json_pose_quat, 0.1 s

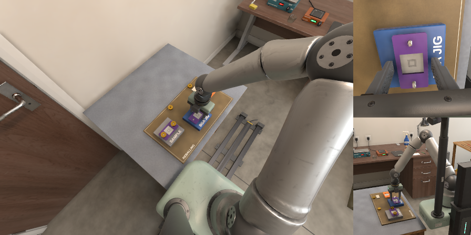R 320 328 59, 0 0 -100, 0 -100 0, 58. Base. Camera -19 189 722, 35 28 -90, 63 -78 0
{"arm": {"position": [0.320, 0.328, 0.059], "rotation": [0.002, 1.000, -0.001, -0.001], "gripper": 0.058}, "base": [0.000, 0.000, 0.000]}

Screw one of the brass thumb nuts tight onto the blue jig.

{"arm": {"position": [0.315, 0.343, 0.077]}}
